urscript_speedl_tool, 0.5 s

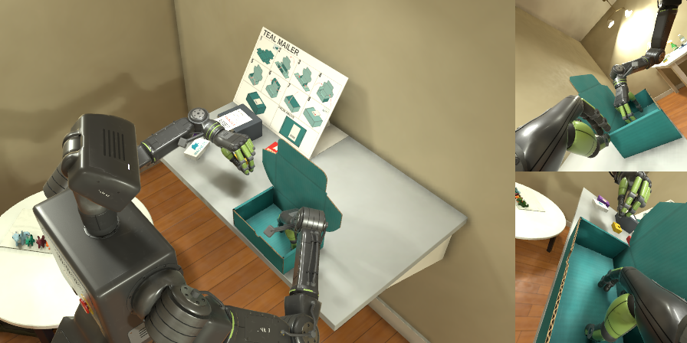R 76 1230 970, 0 100 1, -28 -1 96, 67, tips 15 5 124, 24 88 125, 6 88 125, -10 40 66, -21 39 59. L -45 1128 1154, 52 73 -45, -55 69 47, 1, tips 15 -36 124, 24 -51 125, 6 -52 125, -10 -40 66, -21 -39 59. Base. Camera 2047, -1 70 71, 100 1 0

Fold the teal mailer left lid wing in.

speedl(in_tool([-0.001, 0.000, 0.000, 0.00, 0.00, 0.00]), a=5) # right
rq_move(115) # right
set_thumb([0.000, 0.000, 0.000]) # right
set_index([0.000, 0.000, 0.000]) # right
set_middle([0.000, 0.000, 0.000]) # right
set_ring([0.000, 0.000, 0.000]) # right
set_little([0.000, 0.000, 0.000]) # right
speedl(in_tool([-0.126, -0.025, 0.000, 0.06, -0.02, -0.02]), a=5) # left
rq_move(255) # left
set_thumb([0.000, -0.009, 0.000]) # left
set_index([0.000, 0.000, 0.000]) # left
set_middle([0.000, 0.000, 0.000]) # left
set_ring([0.000, 0.000, 0.000]) # left
set_little([0.000, 0.000, 0.000]) # left
set_base([0.000, 0.000, 0.000])
